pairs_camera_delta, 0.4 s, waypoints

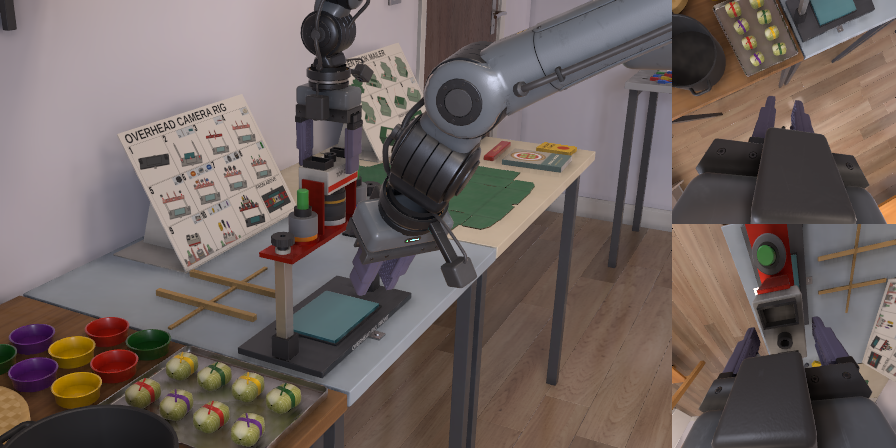R -12 -102 1408, 0 94 35, -87 -18 46, 76. L 43 60 980, -25 59 77, 90 -15 41, 25. Base. Camera 1480, 0 -93 -35

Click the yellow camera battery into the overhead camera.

R: position x=+9 y=-43 z=+7 rotation rx=+0.5 ry=-4.7 rz=-1.7 grip=-18 | L: position x=+0 y=+0 z=+0 | base forward=+0 left=+0 turn_left=+0.0
